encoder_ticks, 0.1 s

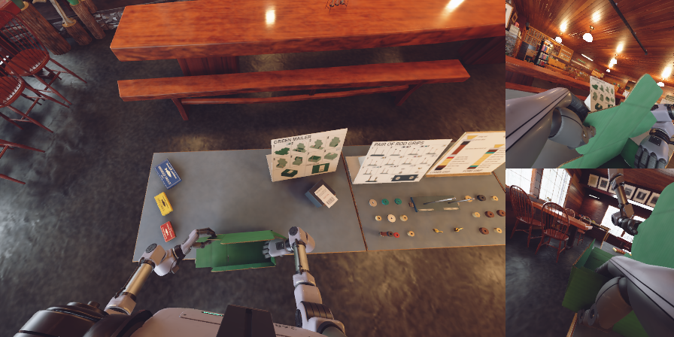R joints -10 -4 66 42 -84 -113, 134 -104 825, -28 16 -95, -18 96 22, 30, tips 15 24 125, 22 69 125, 5 69 125, -13 70 122, -33 70 109. L joints -34 24 80 136 -56 -73, 171 188 970, 10 -90 -42, -97 1 -25, 0, tips 16 -49 122, 22 -63 124, 5 -60 124, -12 -58 121, -31 -60 109. Torso joints 742. Base. Head 8 68. Camera 216 8 1829, 36 5 -93, 14 -99 0
1931,2004,2795,2522,1091,768,30,15,24,125,22,69,125,5,69,125,-13,70,122,-33,70,109,1656,2319,2962,3600,1412,1217,0,16,-49,122,22,-63,124,5,-60,124,-12,-58,121,-31,-60,109,742,0,0,2048,2139,2826

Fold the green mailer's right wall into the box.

1934,2003,2788,2522,1092,768,30,15,24,125,23,69,125,5,69,125,-13,70,122,-33,71,109,1656,2320,2961,3597,1413,1219,0,20,-76,105,21,-46,117,5,-49,119,-12,-55,120,-30,-61,109,741,0,0,2048,2138,2826
